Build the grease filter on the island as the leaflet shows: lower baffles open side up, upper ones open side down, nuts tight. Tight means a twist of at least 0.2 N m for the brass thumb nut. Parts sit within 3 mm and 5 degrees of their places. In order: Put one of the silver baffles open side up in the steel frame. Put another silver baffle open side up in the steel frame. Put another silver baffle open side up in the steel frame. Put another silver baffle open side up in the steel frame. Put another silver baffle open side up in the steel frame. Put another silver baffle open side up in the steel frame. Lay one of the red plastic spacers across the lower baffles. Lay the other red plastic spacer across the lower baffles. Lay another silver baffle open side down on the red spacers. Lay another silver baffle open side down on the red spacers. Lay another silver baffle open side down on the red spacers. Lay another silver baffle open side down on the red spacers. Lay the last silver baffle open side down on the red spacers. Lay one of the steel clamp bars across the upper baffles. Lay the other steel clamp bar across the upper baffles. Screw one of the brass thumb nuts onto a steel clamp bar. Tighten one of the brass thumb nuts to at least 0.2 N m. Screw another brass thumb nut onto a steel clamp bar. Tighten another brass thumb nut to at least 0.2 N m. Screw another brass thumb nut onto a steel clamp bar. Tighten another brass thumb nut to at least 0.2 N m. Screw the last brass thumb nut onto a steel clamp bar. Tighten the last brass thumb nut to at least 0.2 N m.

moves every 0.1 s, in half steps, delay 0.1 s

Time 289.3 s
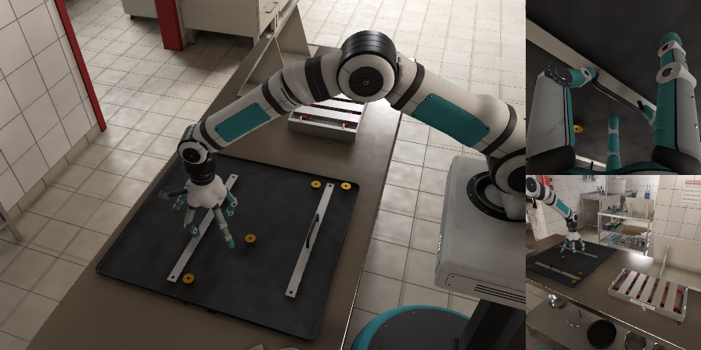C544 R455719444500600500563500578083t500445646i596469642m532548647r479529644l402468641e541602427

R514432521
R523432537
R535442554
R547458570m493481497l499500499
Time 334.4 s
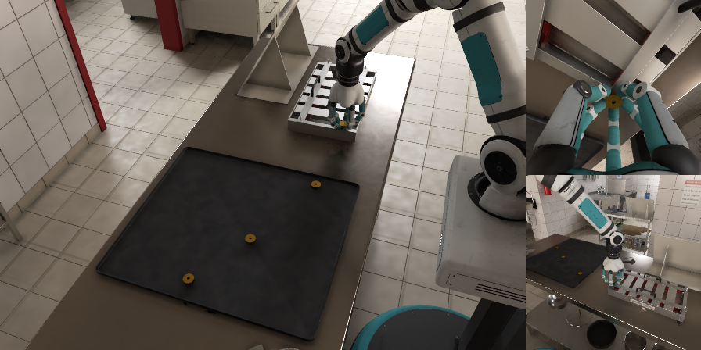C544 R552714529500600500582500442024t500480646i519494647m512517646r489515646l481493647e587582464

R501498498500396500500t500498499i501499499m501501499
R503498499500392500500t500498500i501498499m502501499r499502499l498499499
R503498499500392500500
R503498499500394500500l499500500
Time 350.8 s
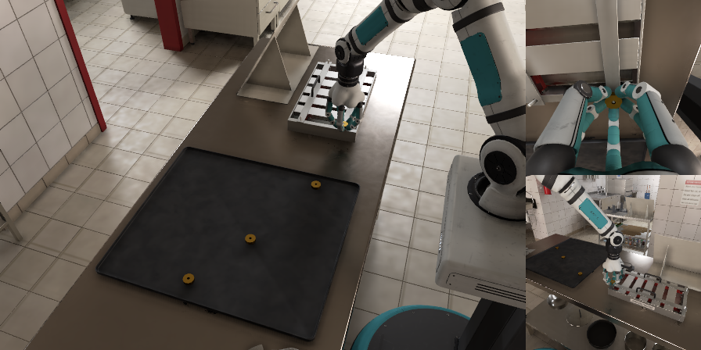C544 R552715529500600500505500400021t500481646i517493646m511514646r490516646l483495647e587582464

R503496499500606500500l516503491
R503496499500606500500
R501496498500606500500
R502496496500606500500
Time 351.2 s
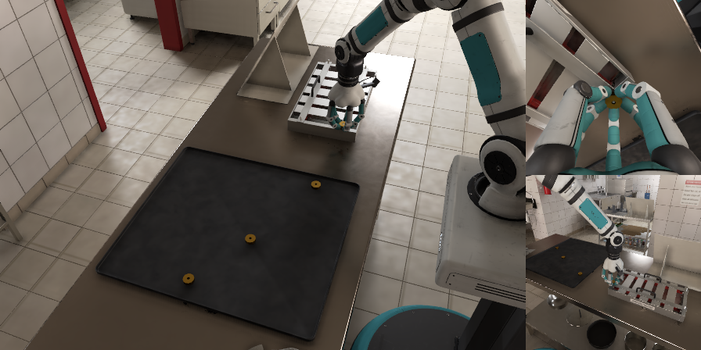C544 R552715529500600500440500420021t500481646i517493646m511514646r490515646l484495646e587582464

R502496496500606500500i486507492m491489492
R502496496500608500500
R502496496500608500500
R501496498500606500500
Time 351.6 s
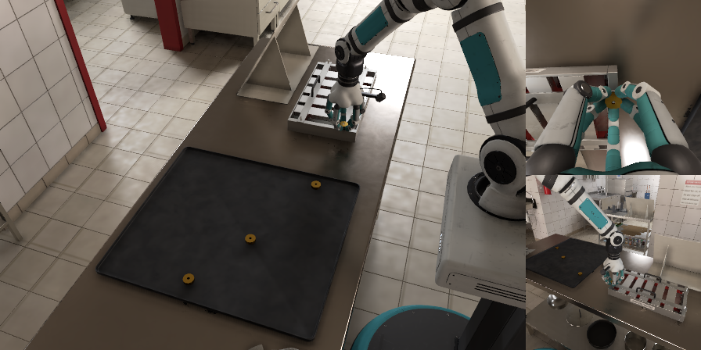C544 R552715529500600500400500496021t500481646i517494646m511515646r489515646l483495646e587582464

R501496498500606500500
R501496498500606500500
R501496498499606502500
R501496498501606503500
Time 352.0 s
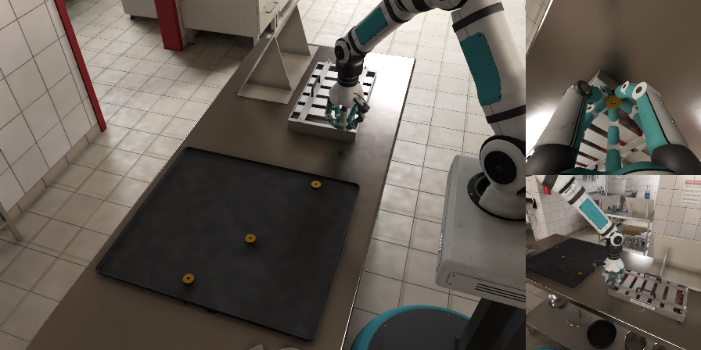C544 R552715529500600500427500568021t500481646i517494646m511515646r489515646l483494646e587582464

R501496498502608501500
R501496498500608500500
R501496498500606500500i487507493m493488493r506488493l516503492
R501496498500606500500
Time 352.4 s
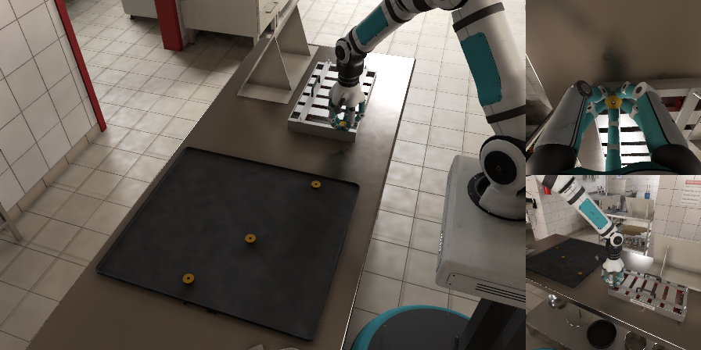C544 R552715529500600500488500599021t500481646i517494646m511515646r489515646l483494646e587582464

R501496498500606500500
R501496498500606500500
R501496498500606500500
R501496498502608501500
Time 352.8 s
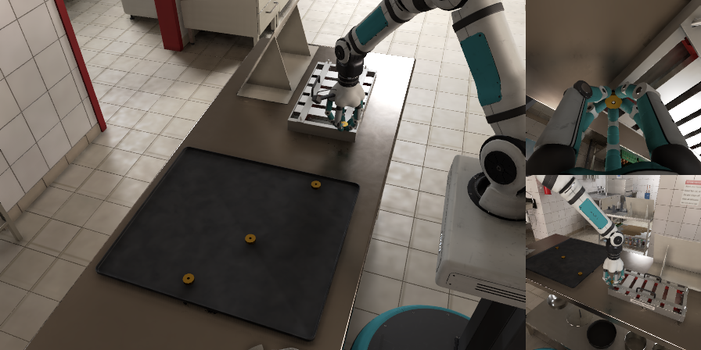C544 R552715529500600500569500572021t500481646i518495646m511515646r489515646l484494647e587582464

R501496498502608501500
R501496498500606500500
R501496498500606500500
R501496498500606500500
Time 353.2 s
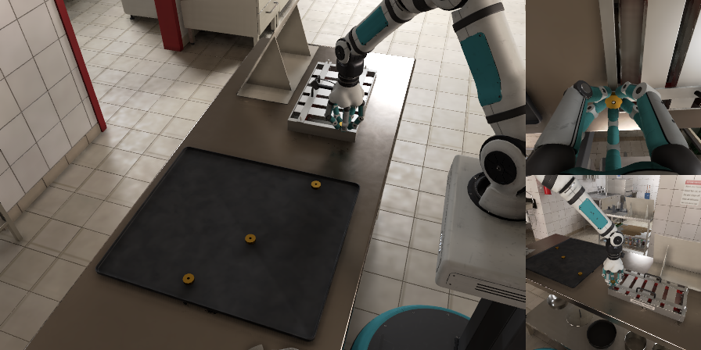C544 R552715529500600500599500510021t500481646i518495646m511515646r489515646l484494647e587582464

R501496498500606500500t500506497i491504495m495492495r505492495l511503494
R501496498500606500500t500501499i498501499m499498499r501498499l502501499
R501496498500586500500t500499500i501500500m500501500r499500500l499500500
R503496499500510500500r499500500
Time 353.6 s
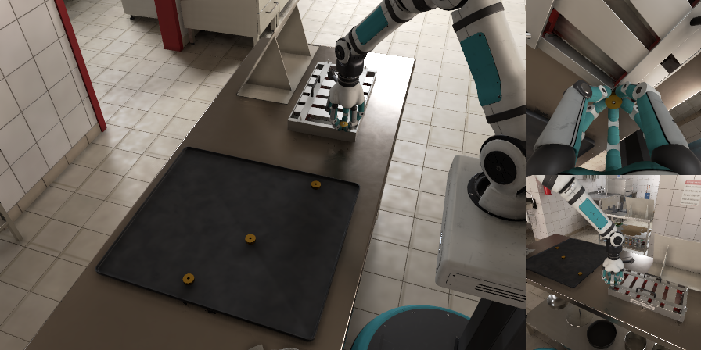C544 R552715529500600500575500433024t500480646i519494647m512516646r488516646l482494647e587582464

R503498499500434500500t500499500i501500500m500501500r499500500l500499500
R501498498500400500500r500501500l500499500
R501498498500394500500t500497499i502499499m502501499r499502499l498500499
R501498498502394501500t500498500i502499500m502501499
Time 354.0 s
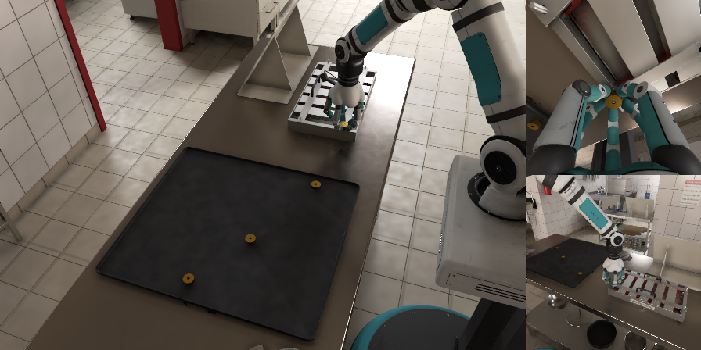C544 R552714529500600500598500478026t500479646i520494647m512517647r487517646l481492648e587582464

R503498499502394501500t500499500r499501500
R504498497500392500500
R502498496500392500500i502499500l497499500
R501498498500394500500r500501500
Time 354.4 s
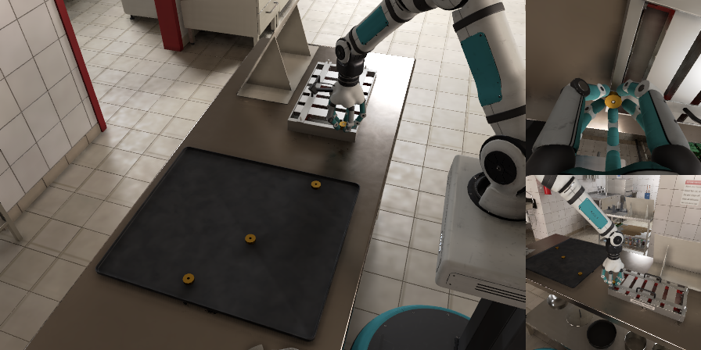C544 R552714529500600500578500563029t500477646i522493647m513518646r486518646l479493647e587582464

R501498498500394500500t500499501m501501501r500501500
R501498498500394500500l499500500
R501498498500394500500
R501498498500394500500
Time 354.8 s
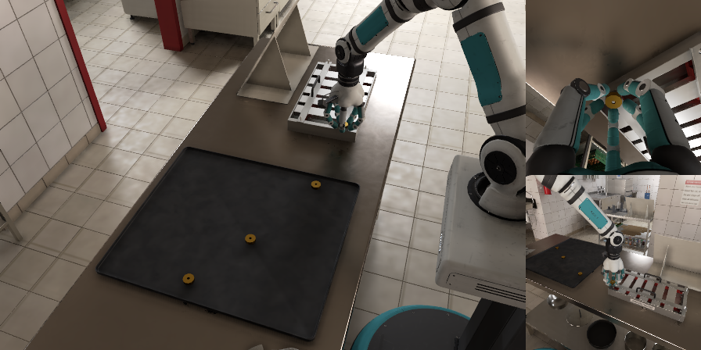C544 R552714529500600500510500600031t500476647i523492647m514519647r486519646l477492647e587582464

R503498499500394500500
R503498499500394500500
R501498498500394500500
R501498498500392500500
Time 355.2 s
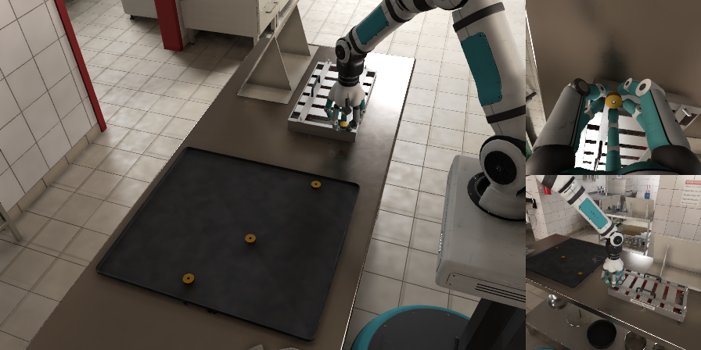C544 R552714529500600500444500583031t500476647i523492647m514519647r486519646l477493647e587582464

R501498498500392500500
R501498498500394500500
R501498498500394500500
R501498498502394501500
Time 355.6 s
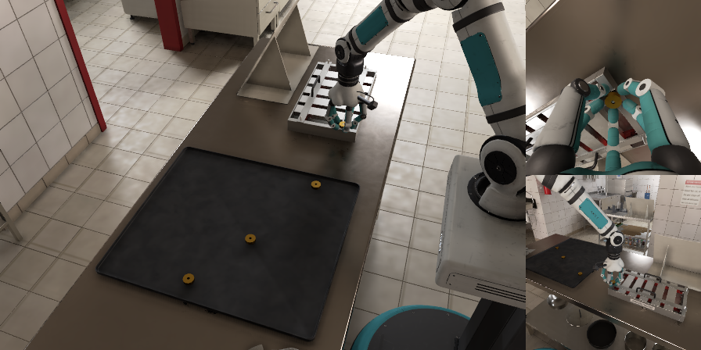C544 R552714529500600500400500508031t500476647i523492647m514519647r486519646l477493647e587582464

R503498499502394501500
R503498499500394500500
R501498498500394500500
R501498498500394500500
